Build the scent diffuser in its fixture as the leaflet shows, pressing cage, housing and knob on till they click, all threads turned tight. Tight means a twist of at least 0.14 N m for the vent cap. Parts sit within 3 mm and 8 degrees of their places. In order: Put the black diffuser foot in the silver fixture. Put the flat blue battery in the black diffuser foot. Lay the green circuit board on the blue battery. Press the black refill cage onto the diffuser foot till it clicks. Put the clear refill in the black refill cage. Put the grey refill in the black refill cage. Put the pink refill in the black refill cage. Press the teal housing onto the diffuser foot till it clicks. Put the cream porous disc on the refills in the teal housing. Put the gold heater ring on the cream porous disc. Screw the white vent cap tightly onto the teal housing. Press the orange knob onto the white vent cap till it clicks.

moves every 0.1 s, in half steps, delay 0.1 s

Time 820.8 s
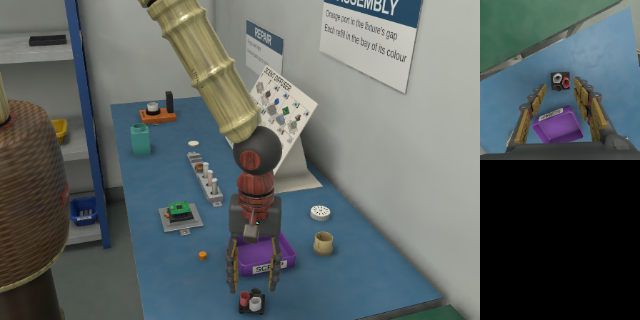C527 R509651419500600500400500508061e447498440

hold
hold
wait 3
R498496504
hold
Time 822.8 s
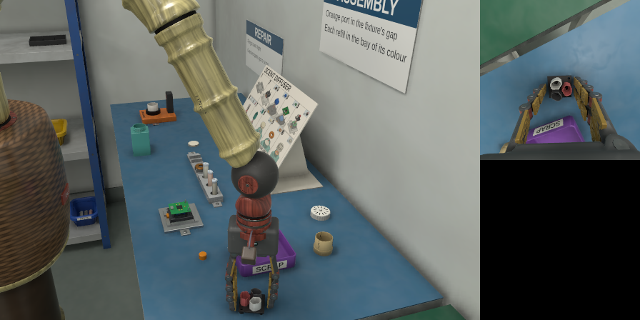C527 R508662419500600500400500508061e450506439

R498498500500500500482
hold
hold
hold
hold
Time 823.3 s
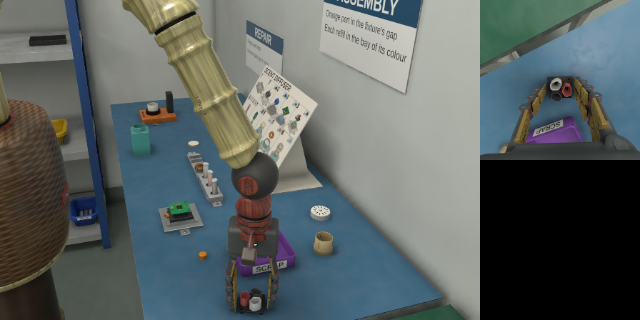C527 R508662419500600500400500508057e450507439

hold
hold
hold
hold
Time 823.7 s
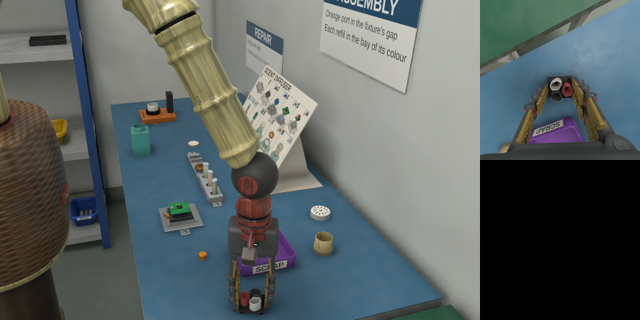C527 R508662419500600500400500508050e450507439

R498472504500502500490
R494448508500508500500
R487434522500522500500
R473442539500536500500
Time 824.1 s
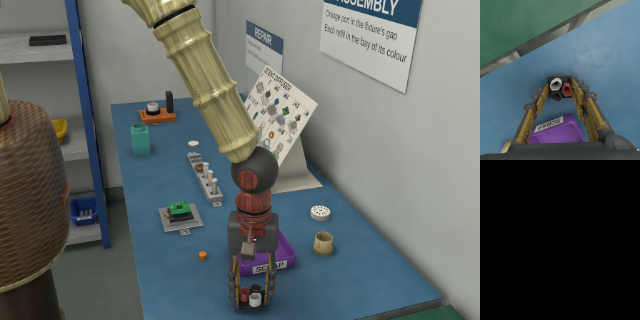C527 R508658420500600500400500510050e449503440

R464450559500554500500
R456454575502570500500
R447460588502588502500
R443464592502598500500
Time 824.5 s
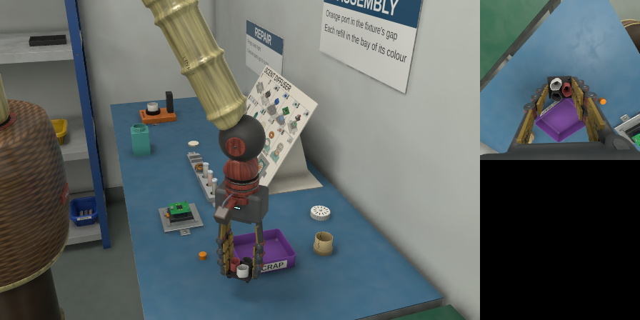C527 R502648430501600500410501543050e444491446

R441472594502604502500
R443476592502604500500
R445482590502606502500
R447486590502606500500
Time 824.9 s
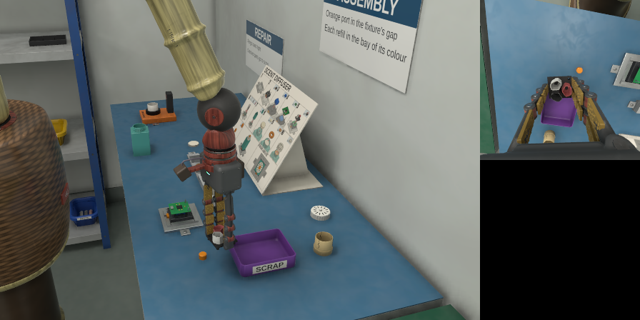C527 R491642448501600499459501591049e438481457

R445490590502606500500
R445492590502604500500
R441496592504604500500
R441498596504604500500
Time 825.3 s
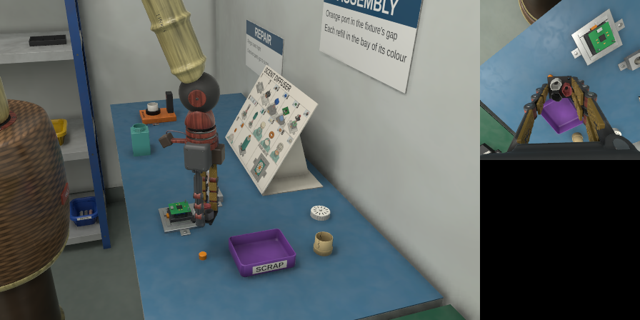C527 R480640466500600499530501595049e434476468

R441504596502598500500
R443510592502588502500
R451518578502572500500
R462522563504554500500
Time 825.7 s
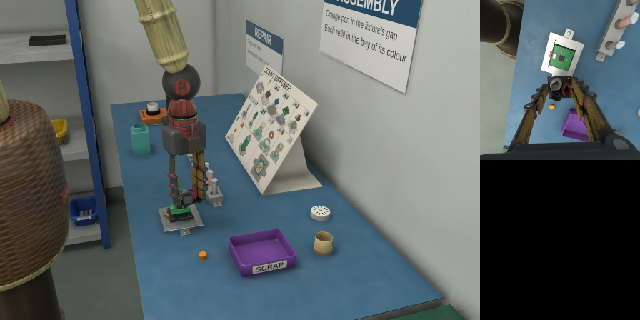C527 R468642488500600499587500550049e430475484

R473528541502534500500
R483530523502520500500
R492522508
R496510500
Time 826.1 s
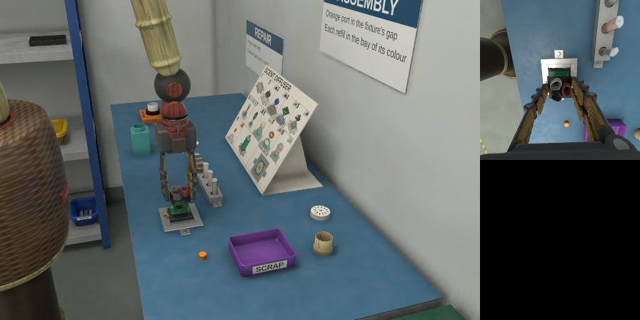C527 R463647495500600499595500531049e431478488

R498500498
hold
hold
hold
